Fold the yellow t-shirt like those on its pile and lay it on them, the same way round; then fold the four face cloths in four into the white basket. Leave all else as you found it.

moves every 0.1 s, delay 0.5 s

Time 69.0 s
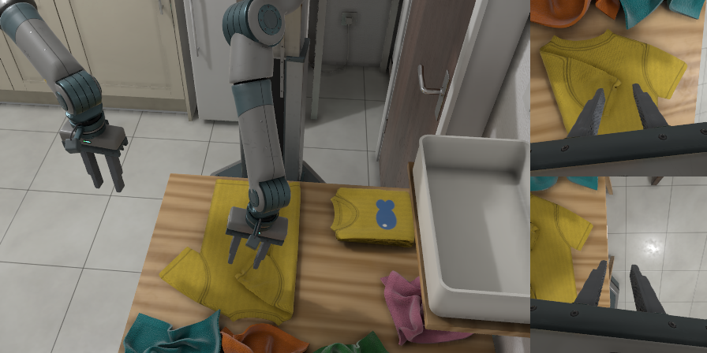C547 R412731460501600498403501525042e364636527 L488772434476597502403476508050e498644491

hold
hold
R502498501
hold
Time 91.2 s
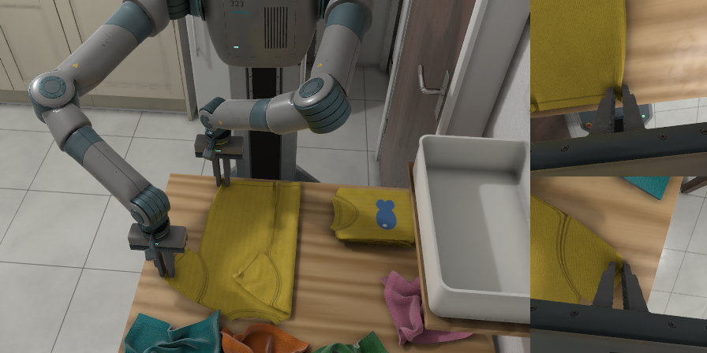C547 R440793440500600500400500509013e383694495 L471793516500600501400500508013e533684477

R502502501500500500495 L502501501499500500495
hold
hold
hold
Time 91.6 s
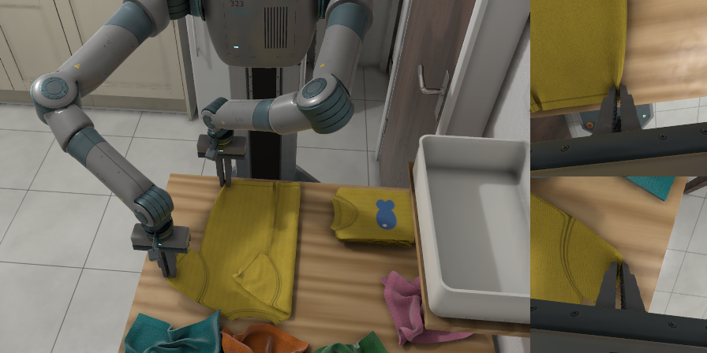C547 R441793440500600500400500509008e384694494 L472793516500600501400500508007e535684477

hold
hold
hold
hold
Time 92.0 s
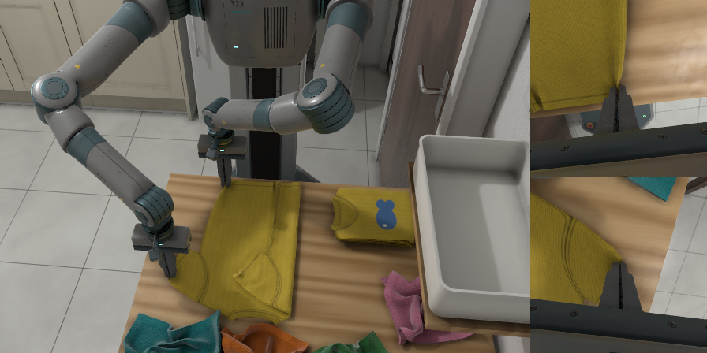C547 R442793440500600500400500509002e384694494 L473793516500600500400500508004e535684477

R504488501500499502500 L502496500
R508475501500499503500e506484494 L504491500
R513463500500500504500e511478490 L505486500
R517459500501500504500e514476489 L507484501
R522460500501500504500 L508485501
R528464499501500503500 L509487501
R534468498500500503500 L510488500
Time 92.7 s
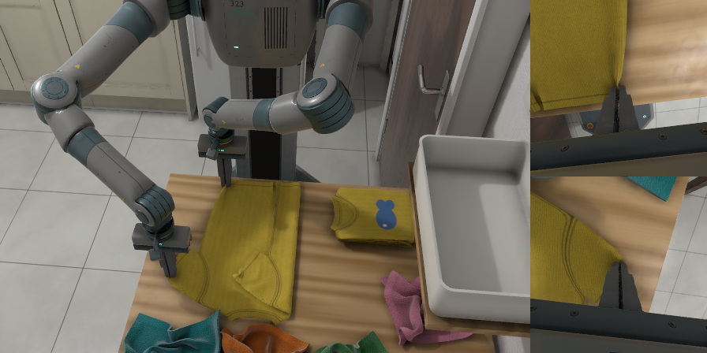C547 R442792440500600500400500508002e384694494 L473792516500600500400500508004e535684477

R540471497500500504500 L512490499
R545475497500500504500 L514491500
R549479497501500504500e547489480 L515492500
R551484496501500504500 L516494500
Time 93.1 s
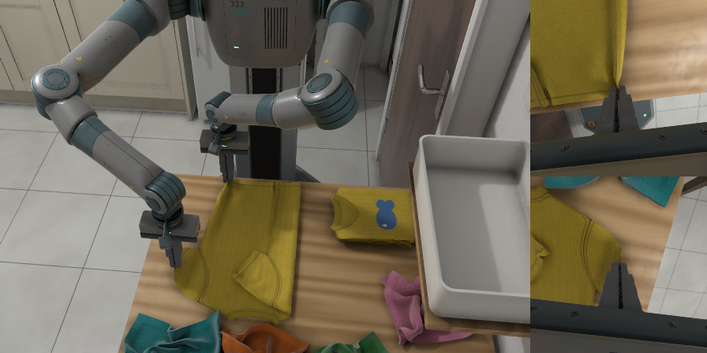C547 R447779439495600500400495508002e387686491 L475788516500600500400500508004e537680476

R552488496500500504500 L516495499
R553495496500500504500 L517497499e515495498
R554499496500500503500 L517499500e515497498
R553504497500500503500 L516501500e514497498
